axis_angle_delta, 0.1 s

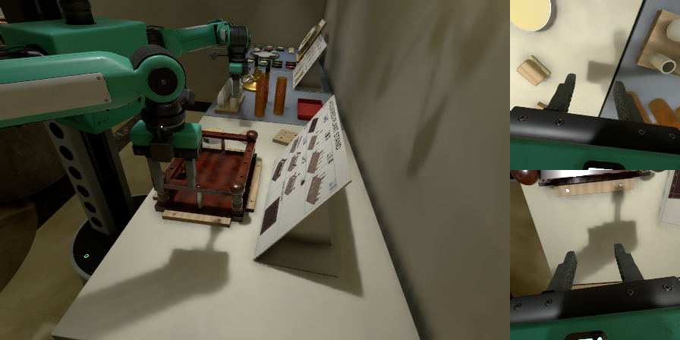R 565 -293 190, 0 0 -100, 94 35 0, 53. L 393 350 147, 0 -1 -100, -34 94 0, 53. Base. Camera 844 -609 514, -28 76 -58, 93 37 5

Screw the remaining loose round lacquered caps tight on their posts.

right position: 0.0 0.0 0.0
left position: 0.2 3.1 -0.6; rotation: -0.01 0.03 1.00 2.0
base: 0.0 0.0 0.0
